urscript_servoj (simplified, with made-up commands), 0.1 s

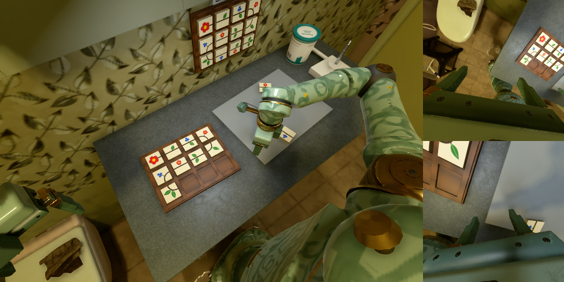R joints 80 69 -76 134 -133 114 5, 349 -277 77, 1 0 -100, 37 -93 0, 66. L joints 135 43 -103 92 164 -128 95, 464 238 320, 0 0 -100, 0 -100 0, 110. Torso joints 340. Base. Camera 244 69 682, 33 -35 -88, -74 -67 -1
right: servoj([1.3922, 1.2070, -1.3202, 2.3448, -2.3236, 1.9819, 0.0935])
right: rq_move(103)
left: servoj([2.3522, 0.7447, -1.8000, 1.6072, 2.8605, -2.2330, 1.6572])
left: rq_move(0)
set_torso([0.340])
set_base([0.000, 0.000, 0.0000])

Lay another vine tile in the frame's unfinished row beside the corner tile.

right: servoj([1.3314, 1.4134, -1.2967, 2.3671, -2.2861, 1.8995, 0.1125])
set_base([0.000, 0.000, -0.0002])
